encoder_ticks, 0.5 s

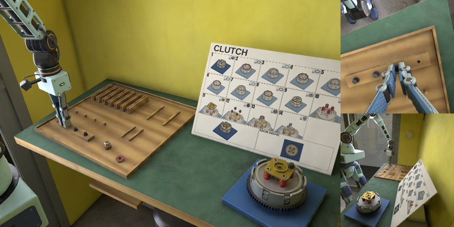R joints -54 41 -12 109 15 32 26, 361 332 43, 0 0 -100, -11 99 0, 9. Torso joints 400. Base. Camera 8 -545 610, 59 60 -54, 69 -72 -6
1428,2516,1914,3284,2219,2409,2349,9,400,0,0,2048

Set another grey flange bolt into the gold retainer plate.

1423,2475,1904,3292,2206,2441,2353,0,400,0,0,2048
